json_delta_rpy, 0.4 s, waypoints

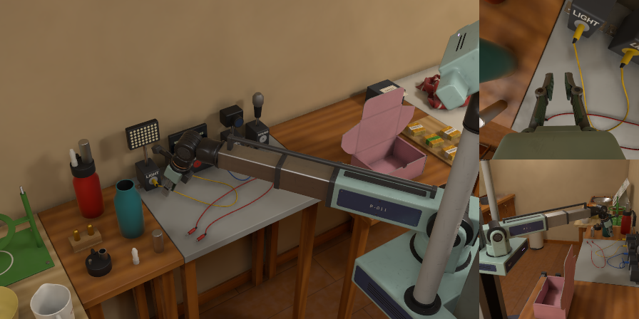R 728 495 83, 36 19 -91, 47 -88 0, 21. Base. Camera -533 1011 1248, 67 -42 -61, -53 -85 0

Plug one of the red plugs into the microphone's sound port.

{"arm": {"position": {"x": -81.6, "y": -10.3, "z": -9.5}, "rotation": {"roll": -0.1, "pitch": -0.1, "yaw": 35.0}}, "base": {"forward": -0.1, "left": -0.5, "turn_left": 0.0}}
